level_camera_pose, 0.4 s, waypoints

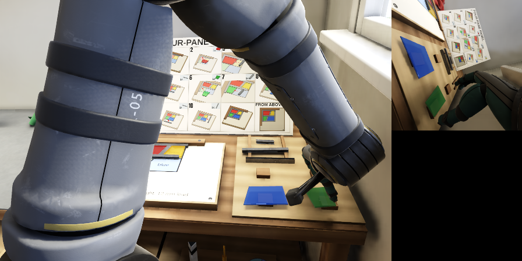R 215 340 458, 37 89 25, -10 -23 97, 69, tips 13 -1 104, 20 80 105, 5 80 105. Base. Camera 1269, -3 44 90, 100 7 0
R554585364537589525490477597069t500500500i500500500m500500500 B500500500

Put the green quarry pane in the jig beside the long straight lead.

R555594367522597500496501600069
